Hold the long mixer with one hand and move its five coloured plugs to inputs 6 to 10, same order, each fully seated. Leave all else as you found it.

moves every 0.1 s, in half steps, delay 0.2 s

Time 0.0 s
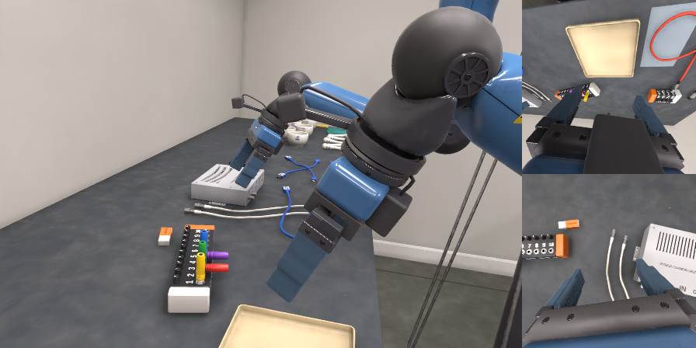C516 R487565464451587496481493598094e592527443 L511549341464591523451503413094e605524343

hold
R498500498500498500500 L499500504498504502500
R497500491500494498500 L496502510493510503493
R495502483501486496500 L493506519487520504500
R492504476499478496500 L487508530483530507493
R489506470499472494500 L483510540478538510500
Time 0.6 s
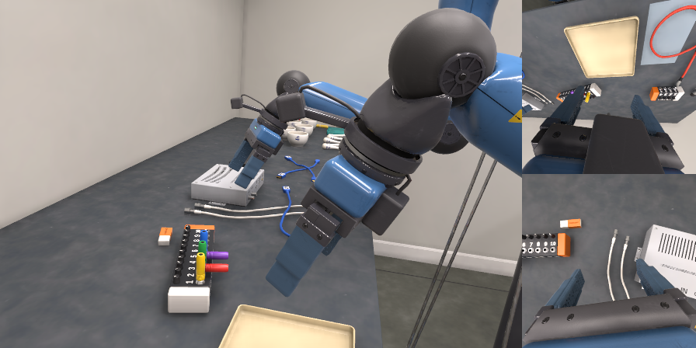C516 R487565462452587495478493597094e592527444 L511549343464591521446499416087e605524343

R490508466499468494500 L480510543474544510494
R488506463499466494500 L480510545470548511500
R488506463499466494500 L480510545470550511494
R488506463499466496500 L480512545470550509500
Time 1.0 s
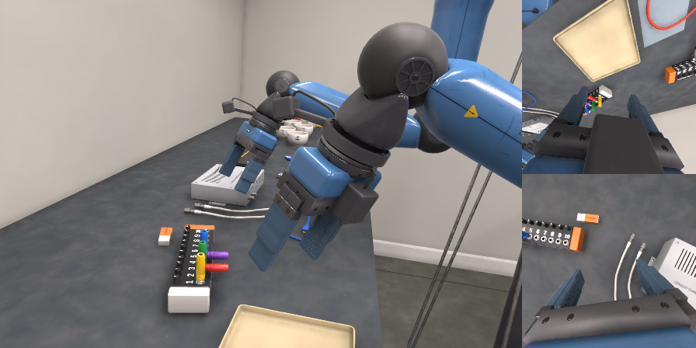C516 R485566455458589484456495590094e587528445 L507552352464592516424480438074e604523346

R488506463496466497497 L480512545470550509493
R490506464496466497500 L482510546470550509500
R490504464496466497500 L480510545470550509494
R490506464494466497500 L480510547470550509500
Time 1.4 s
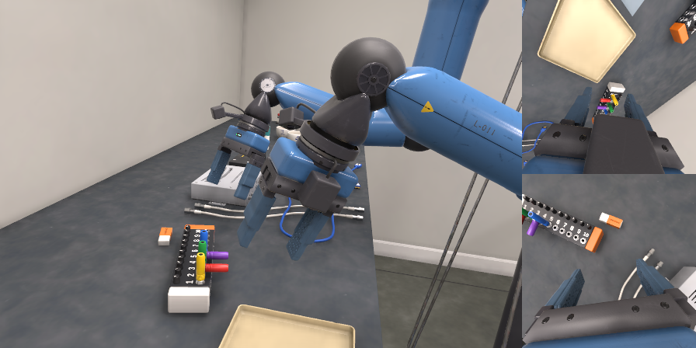C516 R482568447467590473434498575094e580527447 L502555362461592508409464478061e602522350

R488506463494466499500 L480510547470552509493
R488504463496466499500 L480512545468552509500
R488504463494468499500 L480510545468552509494
R490504464494468501500 L480510547466552508500
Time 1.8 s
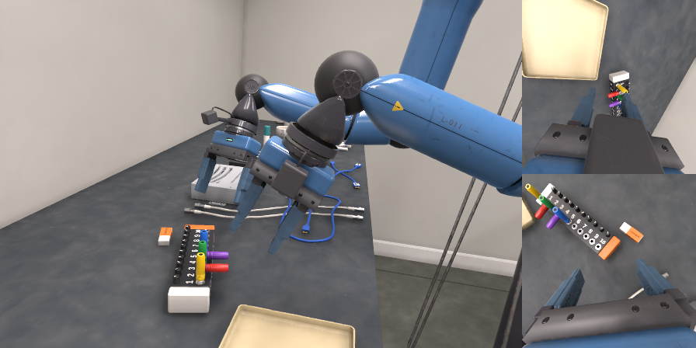C516 R479569438477590462416501555094e572527448 L498557372457590503413458525048e600521354

R490504466493466503500 L480510547466552508493
R490506466492466501500 L480510547466554506500
R490504464492468501500 L478510547466554506494
R488504463491468505500 L478510547464554508500
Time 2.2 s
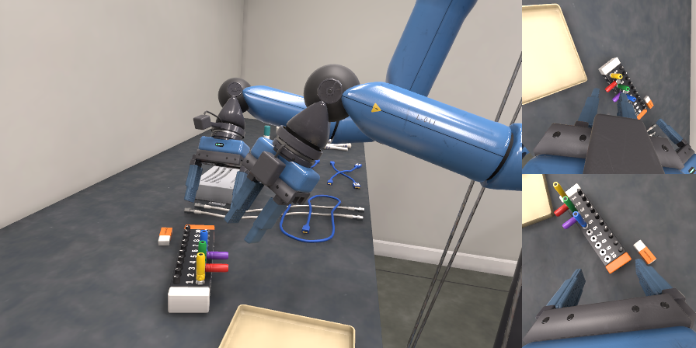C516 R477570431487587453405503531091e564525448 L493560383451587498434465567035e597520359

R488504465489468504500 L480508547464554508495
R491504468489470502500 L482508544466548506500
R493502472491474503497 L483508538470542507500
R494502479493480503500 L487506528479532505500
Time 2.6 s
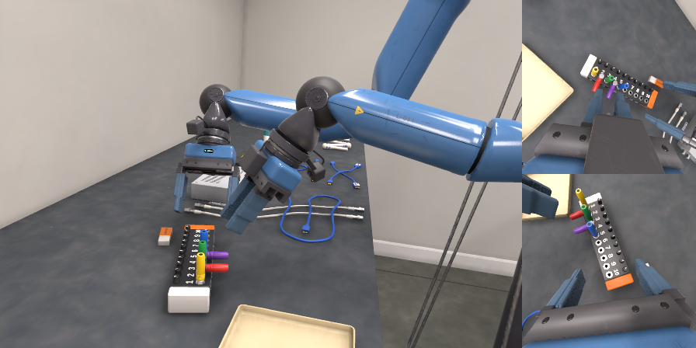C516 R474572422498583445400502506091e556523448 L488562394445584495470486594024e594518364

R496500487495488503500 L493502519487522504500
R499500494498494502500 L497500508493510503500
hold
L500498500500500500500
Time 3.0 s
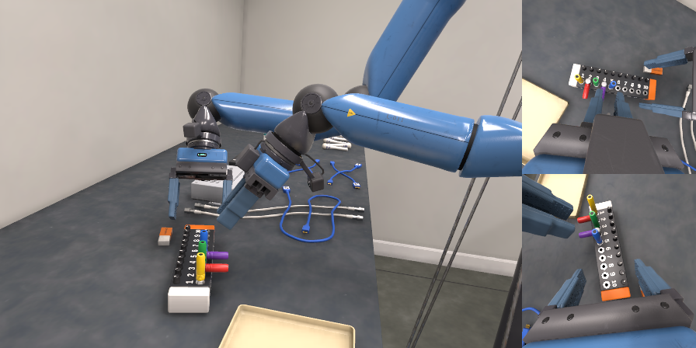C516 R473572419504581441400500493088e550521448 L486563399441581495492500600024e592516367

hold
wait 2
R500498500
L502498500
Re500514500 Le500514500
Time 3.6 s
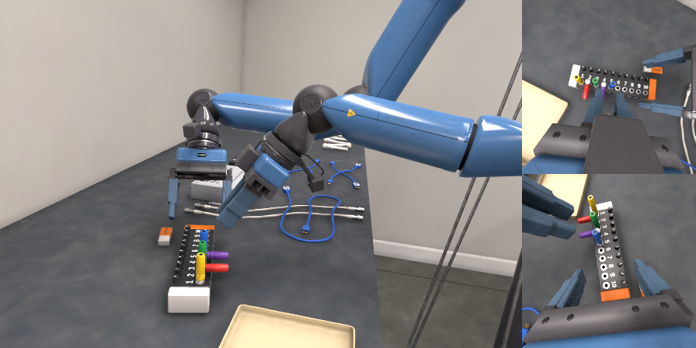C516 R473572418504581441400500492088e550520448 L485563399441581495492500600024e592516367

R500498500e500526500 Le500526500
Re500532500 L500498500e498532500
Re500534500 Le496532501
Re498534500 Le496534501
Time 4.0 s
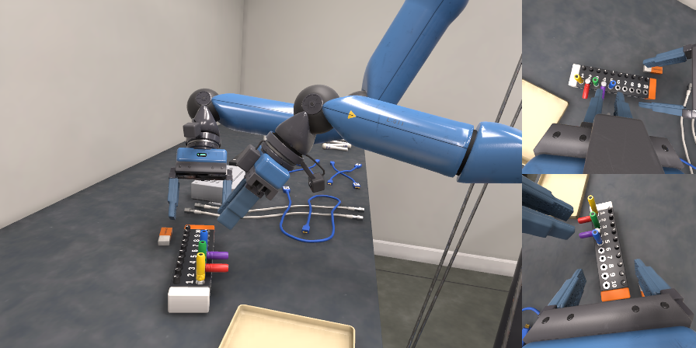C516 R473572418504581441400500492088e550523448 L486563399441581495492500600024e592519367

Re498534500 Le496532501
Re496530499 L500500500e496530501
R500500500e496526499 Le496524501
R500502500e498518500
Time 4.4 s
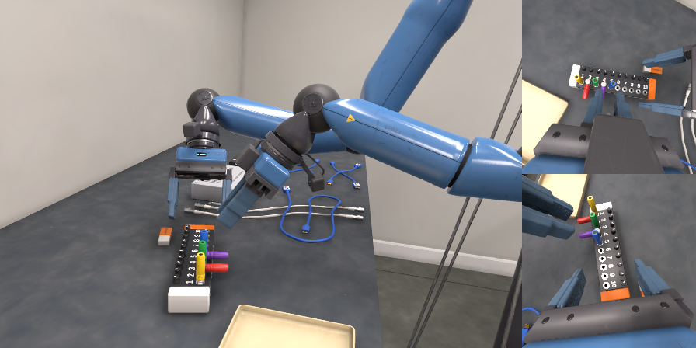C516 R473572418504581441400500493088e550531448 L486563399441581495492500600024e592527368

Re498508500
hold
hold
hold
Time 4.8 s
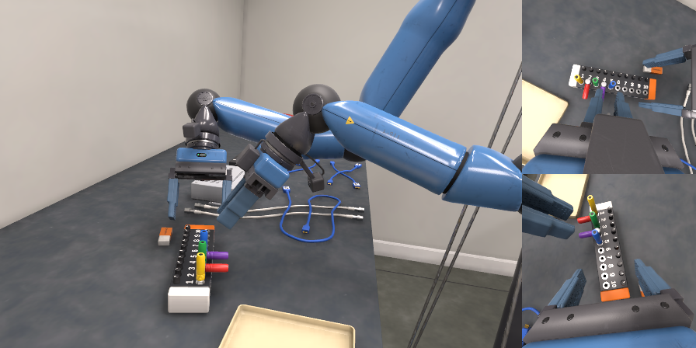C516 R473572418504581441400500492088e549535448 L486563399441581495492500600024e591531368

R500514500500500500494 L493508503500500502500
R500530502500500500488 L485516508499500506500
R500538500 L483518507499500506500
R499538496500500500484 L483516507501500506500
R501536492 L491510505
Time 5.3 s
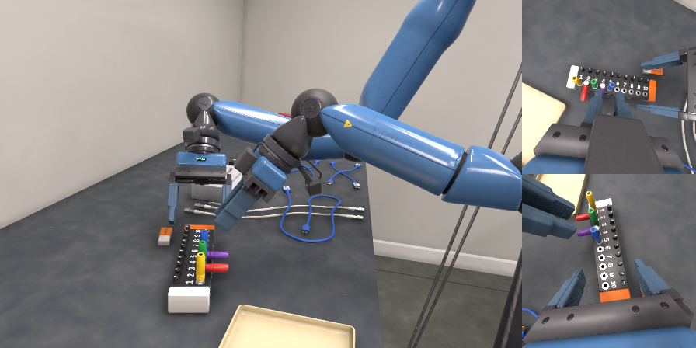C516 R473575418505581441400500492088e549535448 L484565400440580495492500600024e590530368

R501530492 L500504502500500502500
R501516496
hold
hold
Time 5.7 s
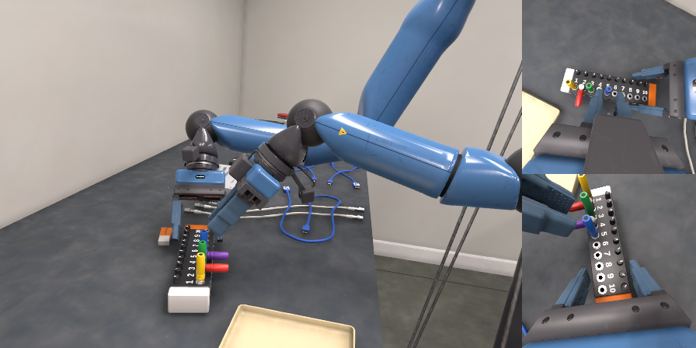C516 R472584417505581441400500492072e550535447 L482567401437578495492500600024e590530369

R500500500500500500488
hold
hold
hold
R502500500
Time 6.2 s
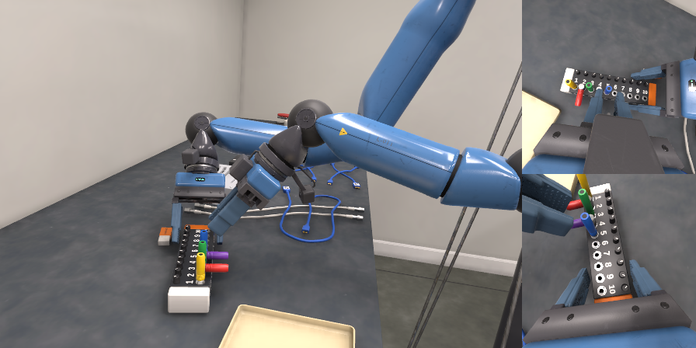C516 R472584417505581441400500492068e550535447 L482567401437578495492500600024e590530369

R502510498504500501500
R503522496506500501488
R503520496
R503522496504500499500
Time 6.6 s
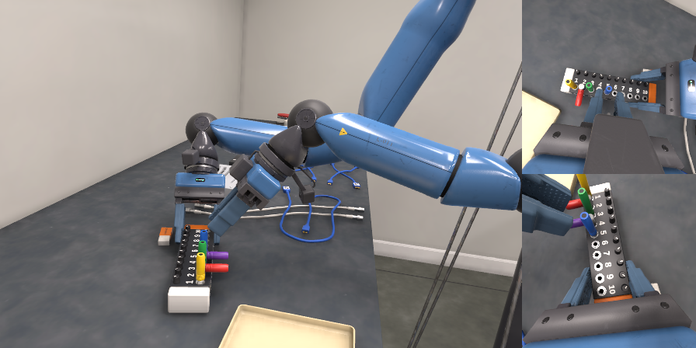C516 R472585417504582442400500492060e550535447 L482567401437578495492500600024e590530369

hold
R503522496502500500500 L494502499
hold
hold
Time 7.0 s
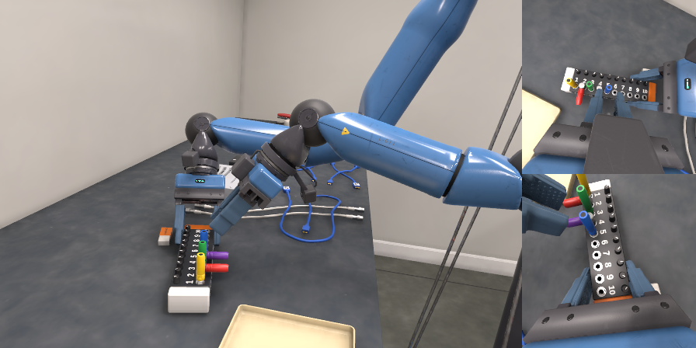C516 R472585417504583444400500492060e549535447 L482567401437578495492500600024e590530369

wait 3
L492502499
hold
L494504499
hold
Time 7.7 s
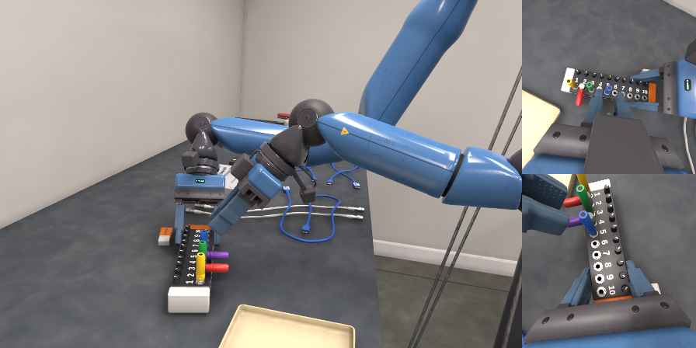C516 R472585417504583444400500492060e549535447 L482567401437578495492500600024e590529369

hold
R503536492506500501500 L484512499
R504548490510500500500 L472524499
R504550490510500500500 L468530497
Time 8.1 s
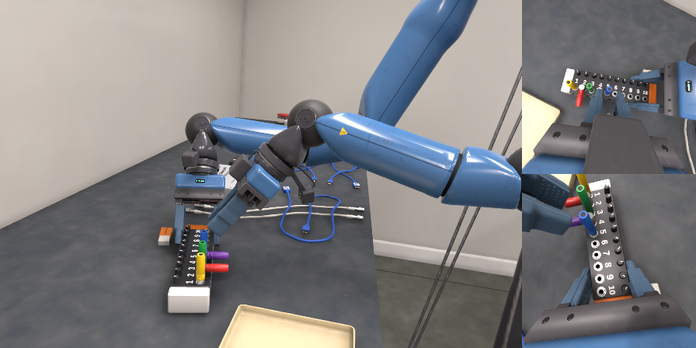C516 R472585417504583444400500492060e549535447 L481567401437578495492500600024e589529369

L468530497
R506548491 L474522496
hold
hold
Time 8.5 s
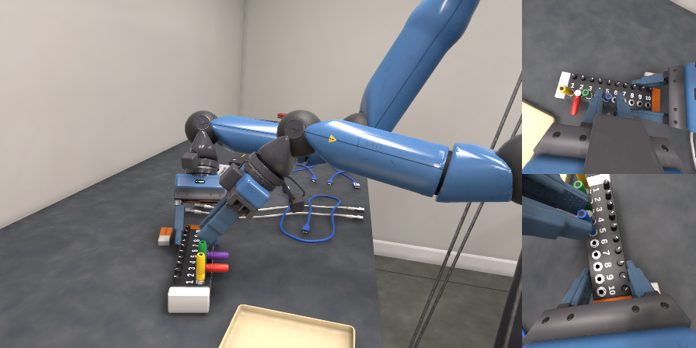C516 R472585417504585448400500492060e549535446 L478572401437577495492500600024e585526370

hold
hold
hold
hold
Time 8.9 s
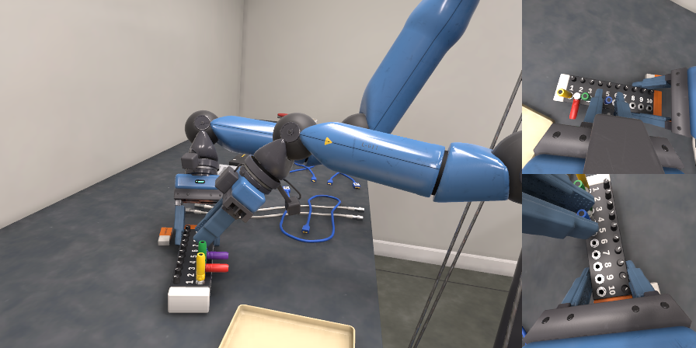C516 R472585417504586449400500492060e549535446 L476573400437577495492500600024e584526370

hold
L490508500
L488510500
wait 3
R504546489
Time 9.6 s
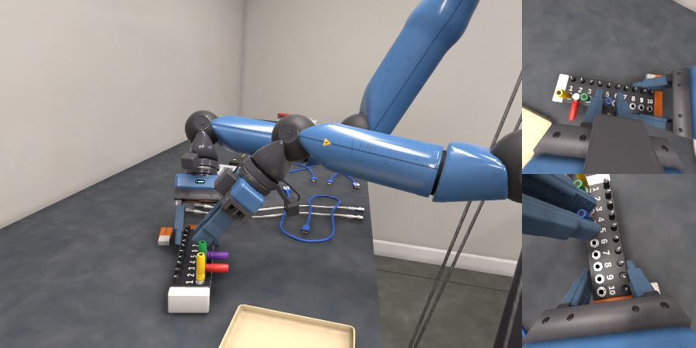C516 R472585417504586449400500492060e549535446 L475573400437577495492500600024e584526370

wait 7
L490506496500500498476
hold
hold
hold
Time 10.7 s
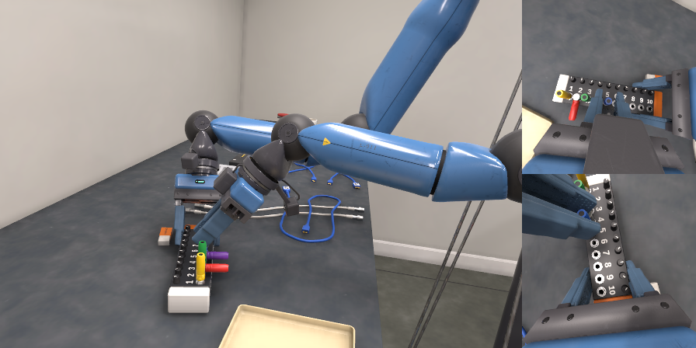C516 R472585417504586449400500492060e549535446 L475573400437578495492500600024e584526370

hold
hold
L492502499500500500500
L492496499500500502500
L492488499
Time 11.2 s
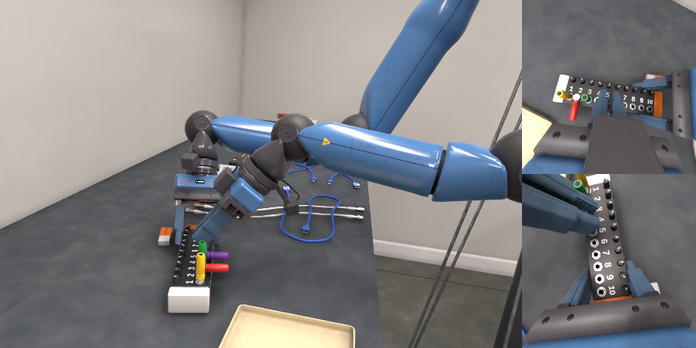C516 R472585417504586449400500492060e549535446 L475573400437577495492500600012e584526370

L492480499
L492476499
R504546490 L492474499
L492472499
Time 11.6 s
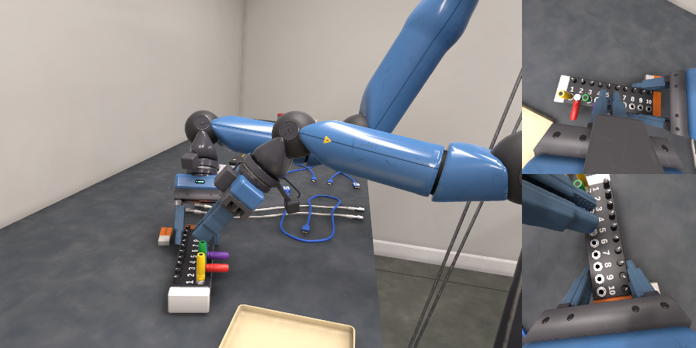C516 R472585417504586449400500492060e549535446 L475571400437577495492500600012e584526370

L492474499
L492488499
R504546489
hold
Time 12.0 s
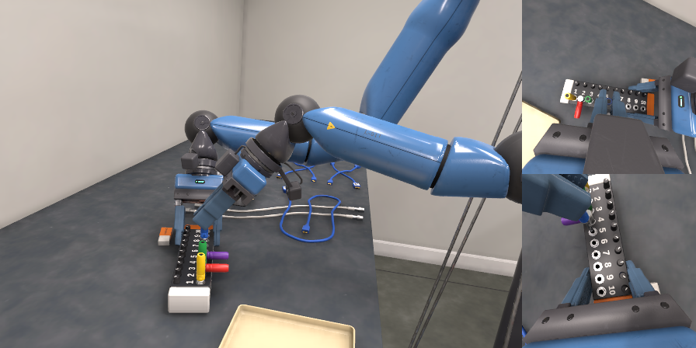C516 R472585417504586449400500492060e549535446 L476565400436576495492500600012e584526370

hold
hold
R503526496 L490498498500502498500
R500510500500500500510 L490490500500506498500
R500506500 L493486503500508498500
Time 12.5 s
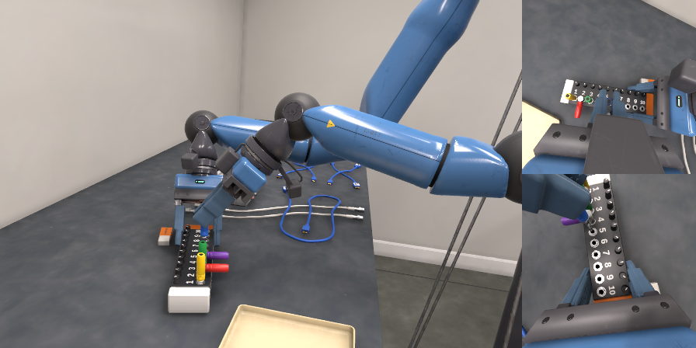C516 R472585417504586449400500492060e549535446 L476564400436577495492500600012e584526370

R500504500 L499486504500506500500
L501488506500506500500
L499492506500506500500
L497496508500506500500
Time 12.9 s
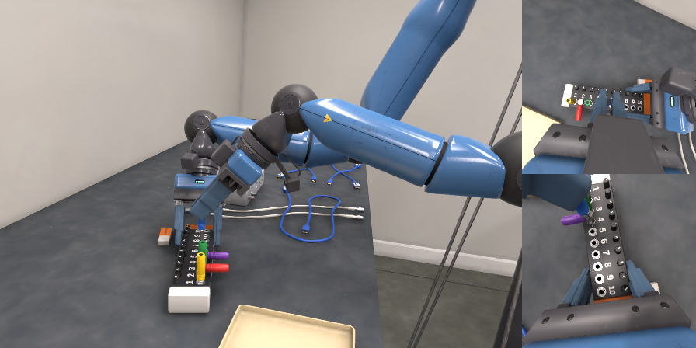C516 R472585417504586449400500492064e550536446 L474561401436577498497500600012e584526369

L498498512500506500500
R500502500 L500500514500506500500
R501500504 L501500518500508500500
R499498520494500499500 L500500524500508500500
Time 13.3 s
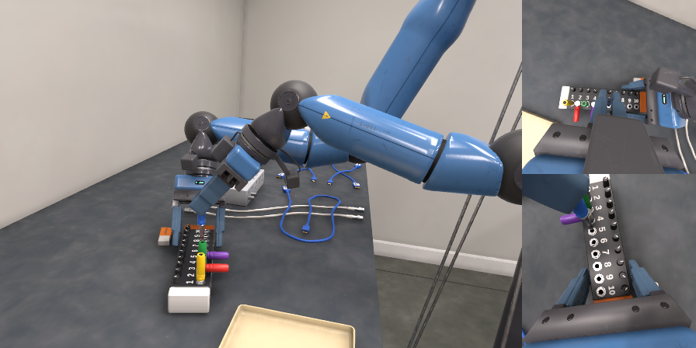C516 R472586417504586449400500492070e550535446 L474560403437577501502500600012e584526370

R498498538490500498500 L497500530500506500500
R496500546488500500500 L496500536500506500500
R497500542490500500478 L498502538500506500500
R500500524494500499500 L497502540500506500500
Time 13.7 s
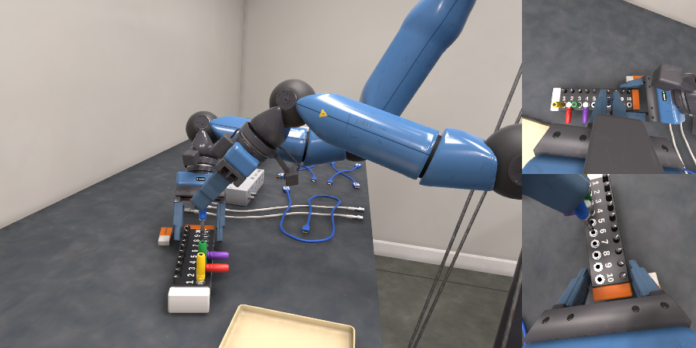C516 R472586423504583445400500492070e549535448 L474560409437577505507500600012e583524371

R501500506 L497502542502508500500
L498504538502508500500
L498504534500506500500
L499506530500506500500
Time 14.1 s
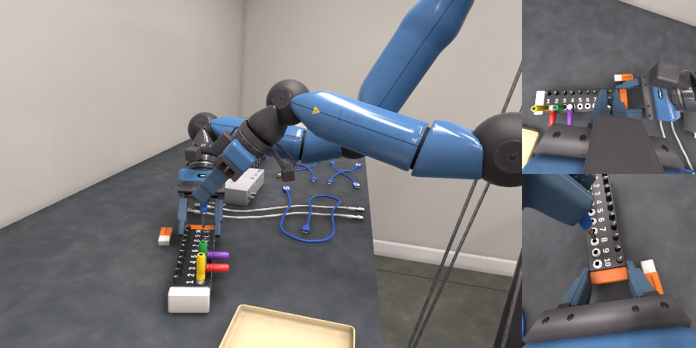C516 R472586428505581441400500492060e548534451 L473561418437577508513500599012e580522375

L500506524500506500500
R500510498502500500500 L499508516500506500500
R503518496504500501500 L501512508500506500500
R503522494506500501500 L499514504
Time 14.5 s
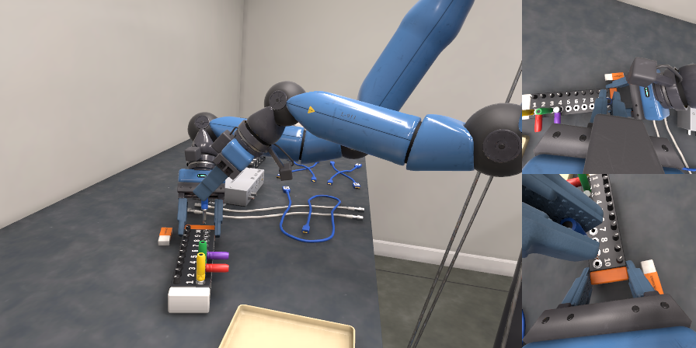C516 R472586428505581441400500492060e548534451 L472562424438577511517500599012e579519378

L498514500500502500500
R503524494 L496510499
hold
hold
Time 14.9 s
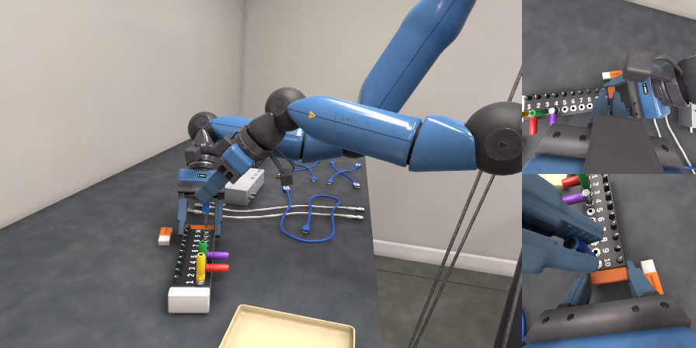C516 R472586428504582443400500492060e548534451 L473564425438577513520500598012e579519378

hold
hold
R503520494502500500500 L498502500
L502498500
hold
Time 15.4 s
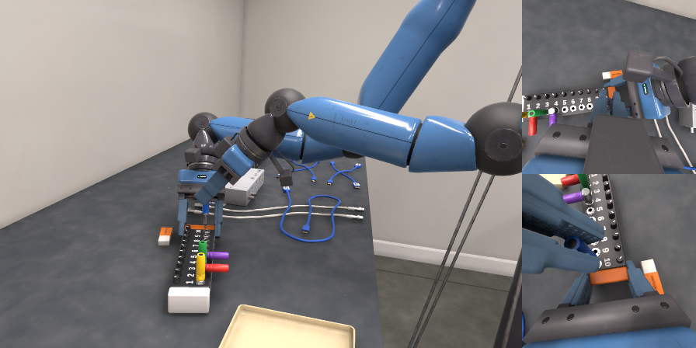C516 R472586427504582443400500492060e548534450 L473564425438577513520500598012e579519378

hold
hold
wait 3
L498508500
L498516500
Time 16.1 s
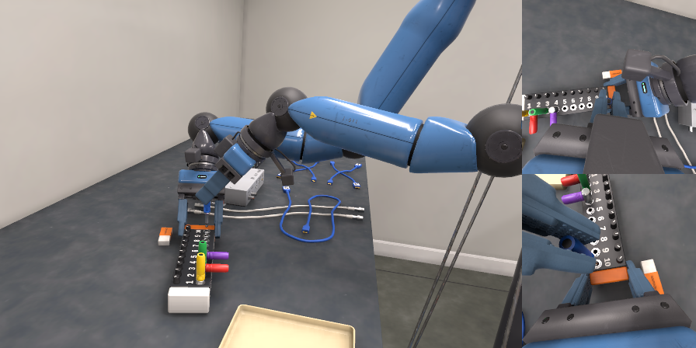C516 R472586427504582443400500492060e548534450 L473564425438577513520500598012e579519378

L498520500
L498520500
L498520500
L498522500
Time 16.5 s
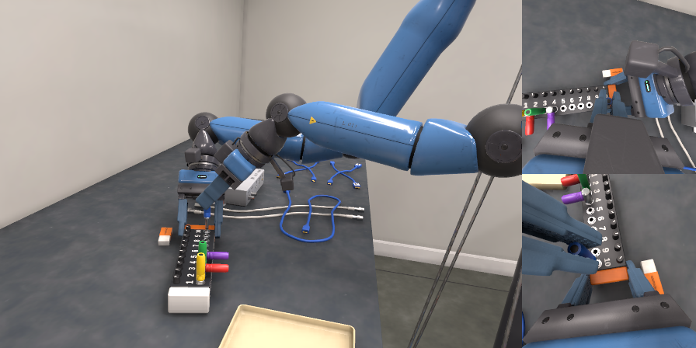C516 R472586427504582443400500492060e548534450 L474567425438577512520500598012e579520378

L498518500
hold
hold
hold
